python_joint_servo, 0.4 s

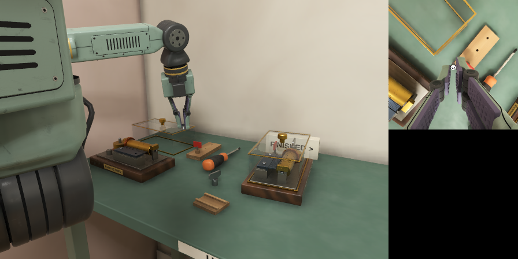R joints -67 109 82 100 83 84 -70, 769 141 936, 27 7 -96, 56 -82 9, 8. Torso joints 594. Base. Camera 80 -282 1143, 84 47 -28, 48 -88 -3
arm.servo_j([-1.174, 1.897, 1.429, 1.742, 1.441, 1.467, -1.223])
arm.gripper.move(0.008)
torso.move(0.594)
base.move(0.000, 0.000, 0.000)

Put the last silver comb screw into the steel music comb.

arm.servo_j([-1.401, 1.916, 1.366, 1.922, 1.318, 1.511, -1.711])
arm.gripper.move(0.000)
